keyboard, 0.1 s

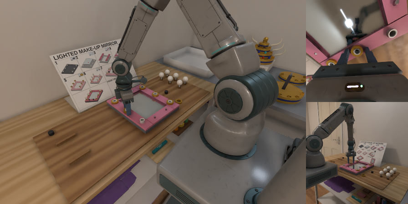R -123 483 603, 0 100 0, 35 0 -94, 50. Base. Camera 534, 0 59 81, 100 0 0

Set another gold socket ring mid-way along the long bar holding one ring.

> a1 r3
